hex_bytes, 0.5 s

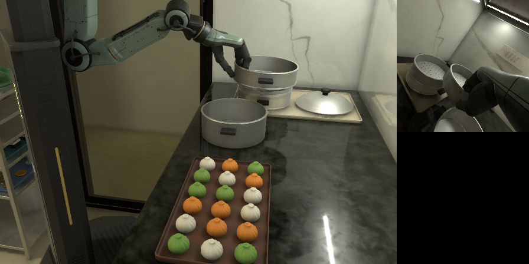R 115 339 1142, 28 96 7, 93 -29 22, 0, tips 20 46 149, 28 65 151, 5 63 148, -16 67 146. Base. Camera 1336, 0 44 90, 100 0 0

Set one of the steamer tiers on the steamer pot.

5883B174B8187DD85FFFB800800800800800800800800800800800800800800800
